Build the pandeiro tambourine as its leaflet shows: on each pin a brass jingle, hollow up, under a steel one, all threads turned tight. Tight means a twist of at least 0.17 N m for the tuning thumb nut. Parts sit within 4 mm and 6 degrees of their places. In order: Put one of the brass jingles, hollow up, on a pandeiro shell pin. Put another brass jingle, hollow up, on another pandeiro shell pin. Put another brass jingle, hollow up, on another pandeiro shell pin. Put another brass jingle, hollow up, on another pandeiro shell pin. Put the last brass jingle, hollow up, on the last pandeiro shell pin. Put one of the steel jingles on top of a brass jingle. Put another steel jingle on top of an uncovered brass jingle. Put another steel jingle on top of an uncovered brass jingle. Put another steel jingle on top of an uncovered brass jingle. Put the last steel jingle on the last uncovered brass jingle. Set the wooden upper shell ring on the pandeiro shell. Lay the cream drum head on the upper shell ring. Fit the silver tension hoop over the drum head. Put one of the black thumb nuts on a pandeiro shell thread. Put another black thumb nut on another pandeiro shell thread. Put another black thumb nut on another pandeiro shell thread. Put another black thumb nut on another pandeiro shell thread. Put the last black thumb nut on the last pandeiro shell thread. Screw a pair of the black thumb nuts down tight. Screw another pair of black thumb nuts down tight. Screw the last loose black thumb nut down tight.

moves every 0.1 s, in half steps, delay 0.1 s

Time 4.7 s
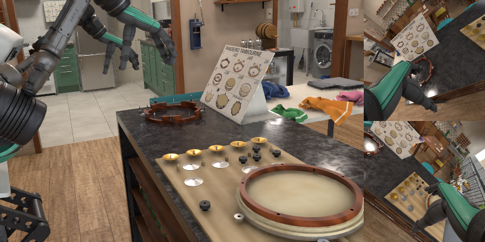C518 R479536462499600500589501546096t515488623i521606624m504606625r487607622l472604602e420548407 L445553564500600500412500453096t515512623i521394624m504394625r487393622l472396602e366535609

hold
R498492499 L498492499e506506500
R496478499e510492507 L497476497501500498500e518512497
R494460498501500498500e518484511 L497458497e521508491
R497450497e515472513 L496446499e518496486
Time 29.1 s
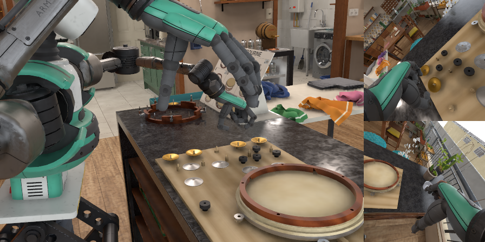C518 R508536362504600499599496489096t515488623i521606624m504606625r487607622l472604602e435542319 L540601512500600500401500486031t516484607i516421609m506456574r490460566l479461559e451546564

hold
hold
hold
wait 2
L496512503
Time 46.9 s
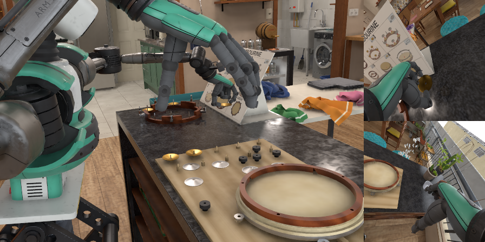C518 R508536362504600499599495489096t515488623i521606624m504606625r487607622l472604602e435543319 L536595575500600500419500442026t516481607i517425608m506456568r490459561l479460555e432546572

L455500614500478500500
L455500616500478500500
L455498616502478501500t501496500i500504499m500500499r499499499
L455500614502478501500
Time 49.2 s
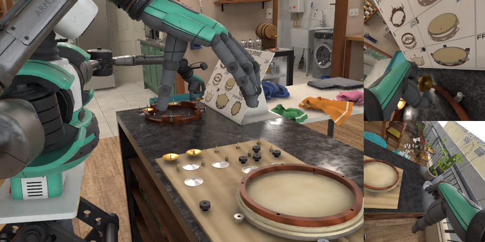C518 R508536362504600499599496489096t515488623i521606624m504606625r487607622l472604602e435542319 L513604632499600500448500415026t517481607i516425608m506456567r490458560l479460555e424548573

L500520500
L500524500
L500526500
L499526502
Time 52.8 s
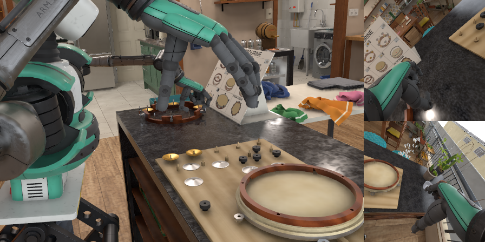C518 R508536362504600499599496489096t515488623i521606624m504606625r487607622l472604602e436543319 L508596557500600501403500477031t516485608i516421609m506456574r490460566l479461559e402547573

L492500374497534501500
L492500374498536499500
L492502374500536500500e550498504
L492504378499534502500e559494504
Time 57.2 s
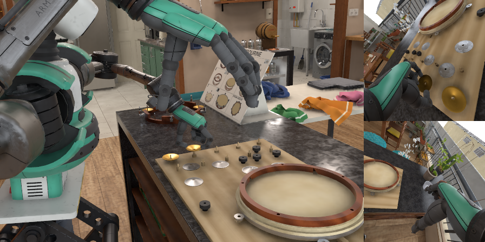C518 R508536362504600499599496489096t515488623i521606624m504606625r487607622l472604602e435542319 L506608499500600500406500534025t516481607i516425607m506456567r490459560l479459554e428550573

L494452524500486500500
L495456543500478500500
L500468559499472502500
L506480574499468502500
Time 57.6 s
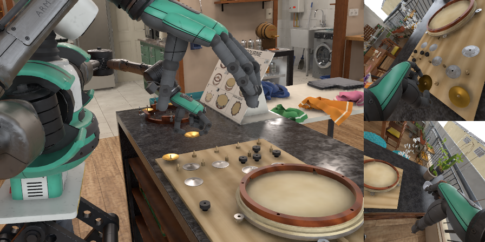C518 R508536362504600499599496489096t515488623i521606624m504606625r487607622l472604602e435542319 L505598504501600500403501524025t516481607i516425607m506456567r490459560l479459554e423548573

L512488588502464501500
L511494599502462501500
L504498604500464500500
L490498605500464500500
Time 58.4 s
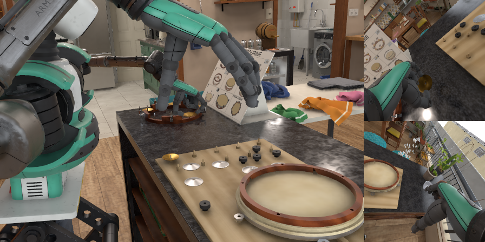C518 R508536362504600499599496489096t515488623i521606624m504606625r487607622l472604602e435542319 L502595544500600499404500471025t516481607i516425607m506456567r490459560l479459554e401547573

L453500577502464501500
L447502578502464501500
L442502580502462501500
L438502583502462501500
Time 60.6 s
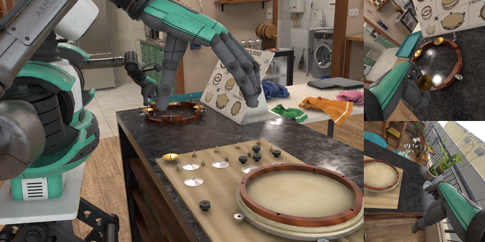C518 R508536362504600499599496489096t515488623i521606624m504606625r487607622l472604602e435543319 L465599599500600500461500408025t516481607i516425607m506456567r490459560l479459554e371549560

L504534493
L502526496
L500520500
L500520500
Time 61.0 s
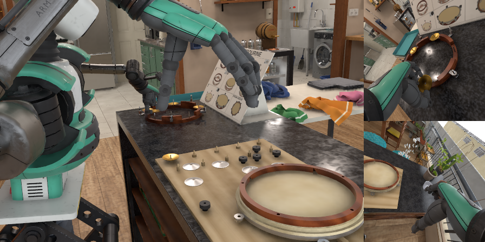C518 R508536362504600499599496489096t515488623i521606624m504606625r487607622l472604602e435543319 L466606598500600500461500408025t516481607i516425607m506456567r490459560l479459554e372548561

L498524499e502506501
L498526499e502508501
L500524500t501496499
L500516500
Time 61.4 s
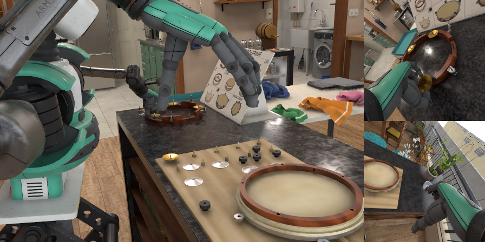C518 R508536362504600499599496489096t515488623i521606624m504606625r487607622l472604602e435542319 L466611598500600500461500408025t516481607i516425607m506456567r490459560l479459554e373549561

hold
hold
L500498500t500497499i500503499
Lt500499500i500501500
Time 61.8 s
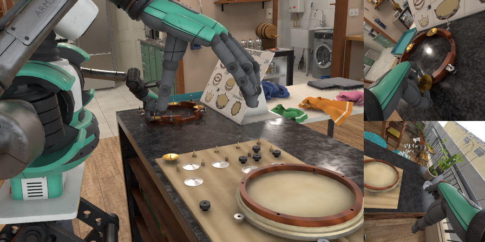C518 R508536362504600499599496489096t515488623i521606624m504606625r487607622l472604602e435542319 L466613598500600500461500408025t517481607i516425607m506456567r490459560l479459554e373549562

Lt500501500i500499500
Li500498500
Lt500502501i500498500
Lt500503501i500497500
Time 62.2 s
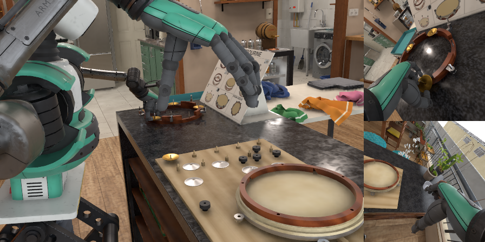C518 R508536362504600499599496489096t515488623i521606624m504606625r487607622l472604602e435542319 L466613598500600500461500408027t517482607i516424608m506456567r490459560l479459554e373549562

Lt499503501i499498501m500500503r500500502l500500502
Lm500500505l500500503
Lm500500506
Lr500500502
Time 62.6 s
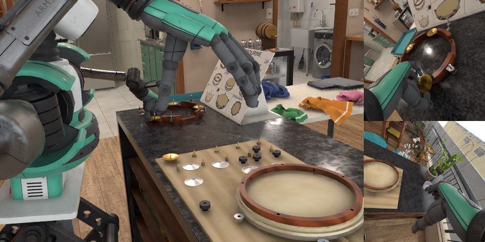C518 R508536362504600499599496489096t515488623i521606624m504606625r487607622l472604602e435542319 L466613598500600500461500408031t516485608i516421608m506456571r490459562l478460556e373549562

Lr500500502l500500502
Lm500500501r500500502
L500496500m500500501r500500502
L501480498500502500500r500500502l500501501
L501462494500508500500
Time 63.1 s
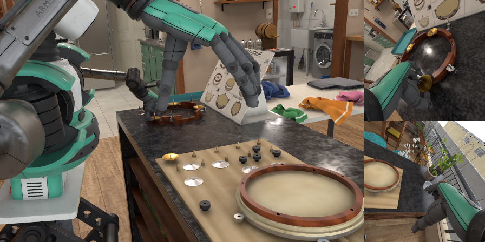C518 R508536362504600499599496489096t515488623i521606624m504606625r487607622l472604602e435542319 L466613598500600500461500408031t516485608i516421609m506456574r490459564l478460558e373549562

L503444486500518500500r500501501
L506436476500528500500l501501501
L515444463500536500500
L523458451500538500500e497506496
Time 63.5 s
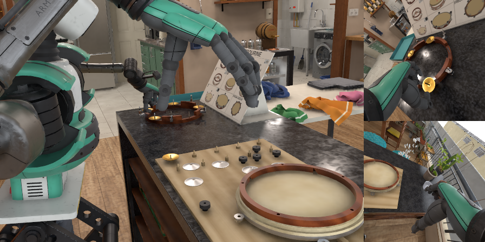C518 R508536362504600499599496489096t515488623i521606624m504606625r487607622l472604602e435542319 L467602595500600500450500414031t516485608i516421609m506456574r490460566l478461559e370548559

L532474444500538500500e505508503
L538486441500538500500
L541494436500538500500
L543498432498538499500
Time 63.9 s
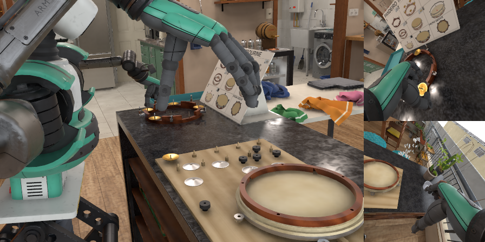C518 R508536362504600499599496489096t515488623i521606624m504606625r487607622l472604602e435542319 L474596583500600501427501431031t516485608i516421609m506456574r490460566l479461560e370549560

L545498431498538499500
L545498431500538500500e536504521
L545498431500538500500
L545498431498538499500
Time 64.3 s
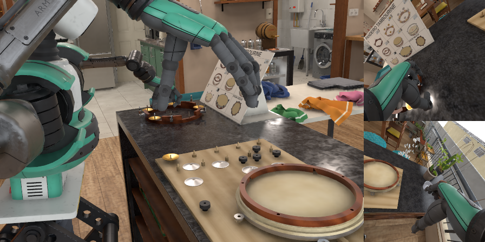C518 R508536362504600499599496489096t515488623i521606624m504606625r487607622l472604602e435542319 L483595568500600501411500455031t516485608i516421609m506456574r490460566l479461560e377548564

L543498432498536499500
L543498432500536500500
L545498431500538500500
L545498431498538499500
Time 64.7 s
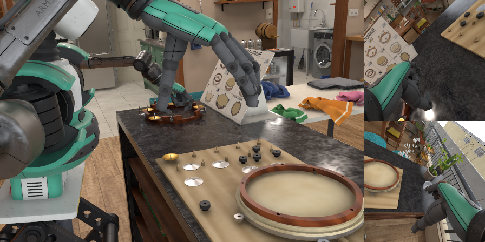C518 R508536362504600499599496489096t515488623i521606624m504606625r487607622l472604602e435542319 L493595554500600501402500481031t516485608i516421609m506456574r490460566l479461560e387548569

L540498433498538499500
L536498435498538499500
L530500439500538500500
L524498442500538500500
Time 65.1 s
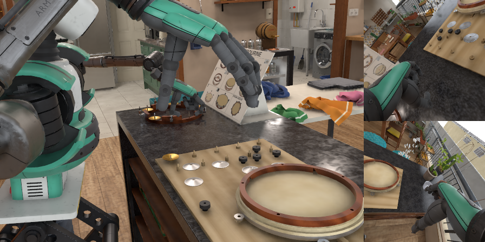C518 R508536362504600499599496489096t515488623i521606624m504606625r487607622l472604602e435542319 L502595539500600500401500510031t516485608i516421609m506456574r490460566l479461560e399547573

L518498444498536499500
L513500446498536499500
L502500440500538500500
L492500435500538500500
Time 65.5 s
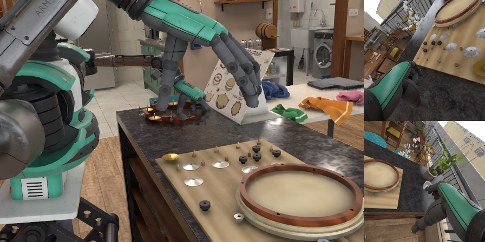C518 R508536362504600499599496489096t515488623i521606624m504606625r487607622l472604602e435542319 L507595527500600500407500537031t516485608i516421609m506456574r490460566l479461560e409547574

L475500435498538499500
L459500440498538499500
L445502446500536500500
L438504451500536500500
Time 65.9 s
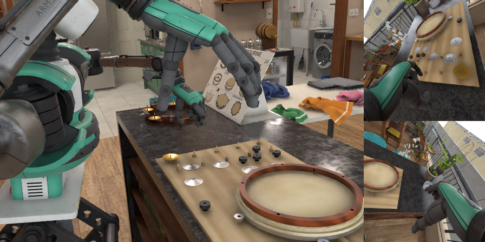C518 R508536362504600499599496489096t515488623i521606624m504606625r487607622l472604602e435542319 L502595513500600500422500562031t516485608i516421609m506456574r490460566l479461560e414547574

L444508452497538501500
L454514451497538501500
L466520448499536502500
L478526448500534500500e540500501
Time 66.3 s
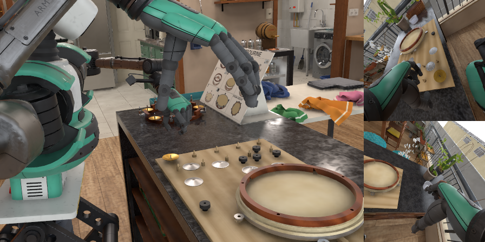C518 R508536362504600499599496489096t515488623i521606624m504606625r487607622l472604602e435542319 L490597502500600500442500581031t516485608i516421609m506456574r490460566l479461560e412548574

L491524457500526500500
L499518472500518500500
L500510487
hold
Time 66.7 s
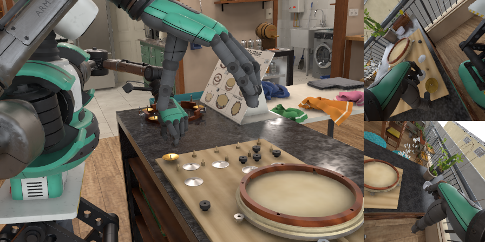C518 R508536362504600499599496489096t515488623i521606624m504606625r487607622l472604602e435542319 L488602493500600500460500591031t516485608i516421609m506456574r490460566l479461560e420548574

hold
L500500500
hold
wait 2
L502514501
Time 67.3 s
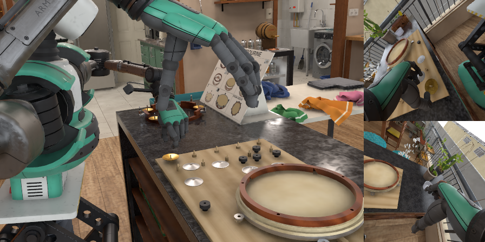C518 R508536362504600499599496489096t515488623i521606624m504606625r487607622l472604602e435542319 L488602492500600500460500592031t516485608i516421609m506456574r490460566l479461560e421548574

L503528499
L503534499
L503534499
L500532500
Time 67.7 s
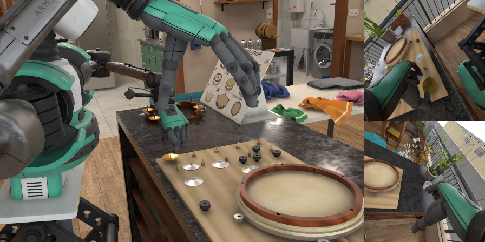C518 R508536362504600499599496489096t515488623i521606624m504606625r487607622l472604602e435542319 L488607492500600500460500592031t516485608i516421609m506456574r490460566l479461560e422549574

L500524500
L500514500
L500504500
hold
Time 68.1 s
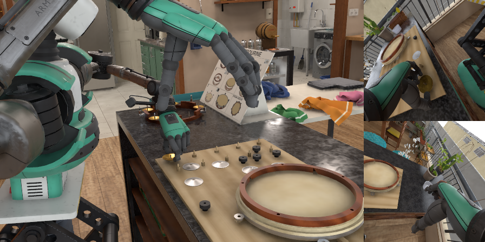C518 R508536362504600499599496489096t515488623i521606624m504606625r487607622l472604602e435542319 L488612492500600500460500592031t516485608i516421609m506456574r490460566l479461560e423551573

hold
hold
Lt501496499i501505499
hold
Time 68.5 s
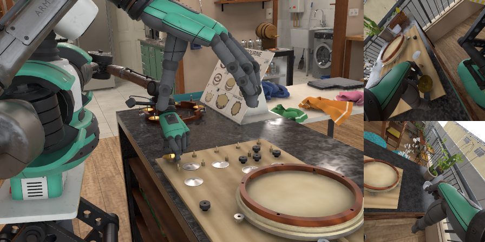C518 R508536362504600499599496489096t515488623i521606624m504606625r487607622l472604602e435542319 L488612492500600500460500592031t516485608i516421609m506456574r490460566l479461560e423551573

Lt501496499
Lt500501500i500501499
Lt499498500i500504499m500500499r500500499l500500499
Lt500497500m500500497r500500497l500500497
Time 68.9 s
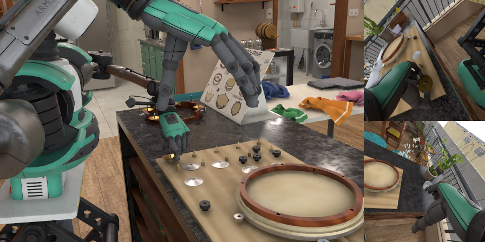C518 R508536362504600499599496489096t515488623i521606624m504606625r487607622l472604602e435542319 L488612492500600500460500592028t516483607i516425608m506456574r490460566l479461560e423551573

Lt500495498i500505499
Lt501494498i501505499m500500497r500500497l501500497
Lt501495498m500500497r500500497l501499498
Lm500500497r500499498
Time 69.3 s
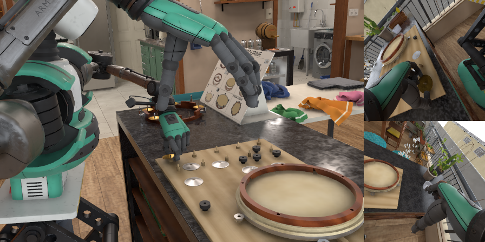C518 R508536362504600499599496489096t515488623i521606624m504606625r487607622l472604602e435542319 L488612492500600500460500592027t516483607i516426607m506456571r490460563l479461557e423551573

Lr500499498l500499499
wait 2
Lt500498499i500502500
Lt501500500i500501500r500500501
Lt500501500i500499500
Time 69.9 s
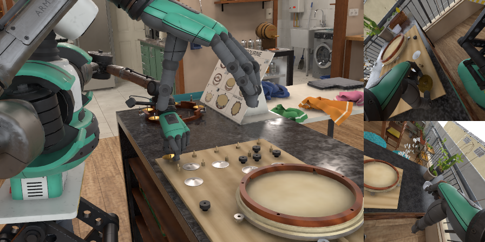C518 R508536362504600499599496489096t515488623i521606624m504606625r487607622l472604602e435542319 L489612492500600500460500592027t517483607i517426608m506456568r490459560l479460555e423551573

Lt499502501i500498500
Lt499503501i500498500
Li500498500
Lt500502501
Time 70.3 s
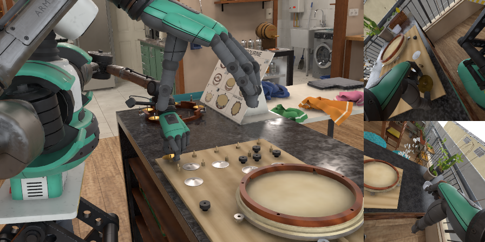C518 R508536362504600499599496489096t515488623i521606624m504606625r487607622l472604602e435542319 L488612492500600500460500592030t516485608i516424608m506456568r491459561l479460555e423551573

Lt500500499i499498501m500500502r500500501l500500501
Lt500499499m500500504r500500502l500500502
Lm500500505
L500498500r500500502l500500502
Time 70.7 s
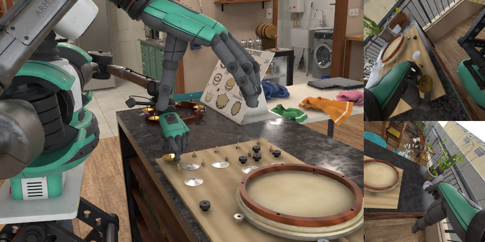C518 R508536362504600499599496489096t515488623i521606624m504606625r487607622l472604602e435542319 L488612492500600500460500592032t516486608i516421609m506456571r491459563l479460556e423551573

L500496500m500500502r499500502l500500502
Lm500500501
Lr500500502
Ll500501501
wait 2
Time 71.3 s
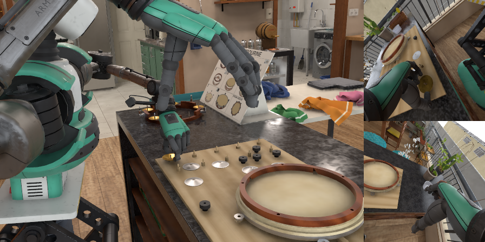C518 R508536362504600499599496489096t515488623i521606624m504606625r487607622l472604602e435542319 L488612492500600500460500592032t516485608i516421609m506456574r490460566l478461559e423551573

Lt501495499i501505499
Ll501500500
L499498502t500496499
Lt499502500i500505500
Lt500498499i500502499
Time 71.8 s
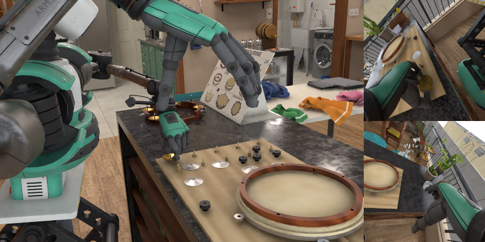C518 R508536362504600499599496489096t515488623i521606624m504606625r487607622l472604602e435542319 L488612492500600500460500592026t516482607i516425608m506456574r490460566l479461559e423550573

Lt500495498i500504498m500500498r500500498l500500498
Lt501492498i501504498m500500497r500500497
Li501507498m500500497l501500497
Lm500500497r500500497
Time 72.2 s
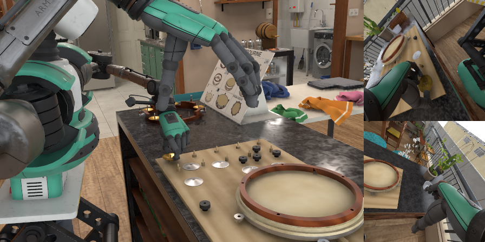C518 R508536362504600499599496489096t515488623i521606624m504606625r487607622l472604602e435542319 L488612492500600500460500592026t516482607i516425608m506456572r490460564l479461558e422550573

Lt500494499m500500497r500500497l501500498
Lm500500497l500500498
Li501508497m500500497r500500497l500500498
hold
Lm500500497r499500497l500499498
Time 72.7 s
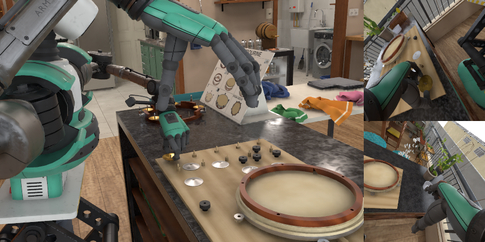C518 R508536362504600499599496489096t515488623i521606624m504606625r487607622l472604602e435542319 L488612492500600500460500592026t516482607i516425608m506456567r491460560l479461554e422550573

L500500500
L500496500
L500488500t501493498m500499498r500499499l500499499
L500482500
